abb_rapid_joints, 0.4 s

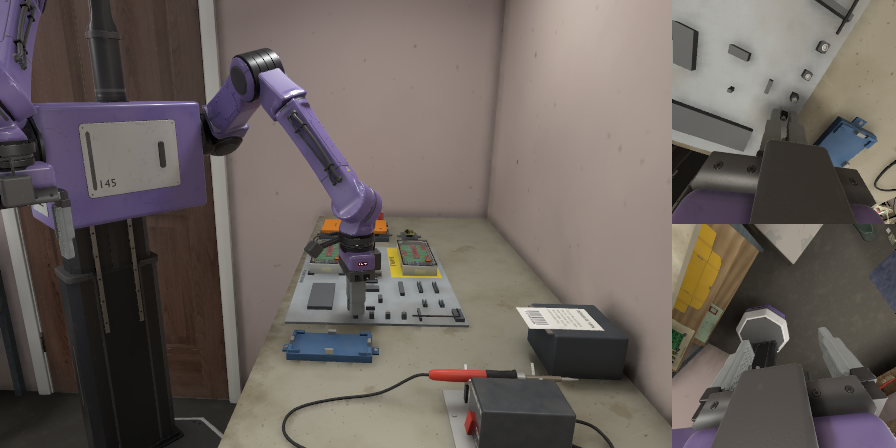R joints 169 -16 -13 121 40 -63 -8, 415 -280 229, 0 0 -100, 0 -100 0, 94. L joints 123 -13 -9 84 34 -48 58, 560 223 31, -1 0 -100, 83 -56 -1, 12. Torso joints 748. Base. Camera 1125 -410 439, -67 69 -27, 72 70 -1
T_ROB_R: MoveAbsJ [169.3,-16.4,-13.4,121.4,39.8,-62.9,-7.6], vmax, fine, tool0;
T_ROB_R: g_MoveTo 94.0;
T_ROB_L: MoveAbsJ [123.1,-12.7,-8.8,84.4,34.2,-48.2,58.1], vmax, fine, tool0;
T_ROB_L: g_MoveTo 12.4;
Set_torso [748.4];
Set_base [0.0,0.0,0.0];

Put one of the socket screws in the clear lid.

T_ROB_L: MoveAbsJ [123.0,-12.7,-8.8,84.3,34.2,-48.3,58.1], vmax, fine, tool0;
T_ROB_L: g_MoveTo 0.4;
